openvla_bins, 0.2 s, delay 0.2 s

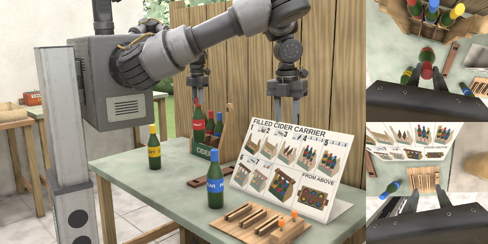R 321 -10 1052, 5 97 23, 79 10 -61, 42. L 71 -97 1608, 4 97 23, 62 16 -77, 28. Camera 592, -5 -97 -23

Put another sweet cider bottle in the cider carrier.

128 128 128 128 128 128 98 140 124 142 129 128 129 0
